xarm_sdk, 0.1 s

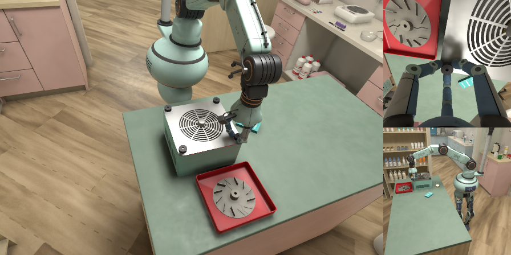R -69 -665 1005, 0 0 -100, 34 94 0, 22, tips 0 -19 147, 16 10 147, -17 10 147. Base. Camera -414 -1051 1560, 28 62 -74, 94 -34 7
arm.set_servo_cartesian([-69.1, -665.1, 1004.8, 180.0, -0.1, 159.8])
arm.set_gripper_position(133)
arm.move_thumb(0.0, -19.4, 146.8)
arm.move_index(16.3, 9.5, 147.1)
arm.move_middle(-16.6, 9.6, 146.9)
base.move(0.0, 0.0, 0.0)

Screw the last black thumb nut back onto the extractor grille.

arm.set_servo_cartesian([-68.8, -665.1, 1004.7, 180.0, -0.1, 159.6])
arm.set_gripper_position(44)
arm.move_thumb(0.0, -16.4, 145.8)
arm.move_index(12.3, 6.6, 145.1)
arm.move_middle(-12.6, 7.6, 144.9)
base.move(-0.1, 0.0, 0.0)
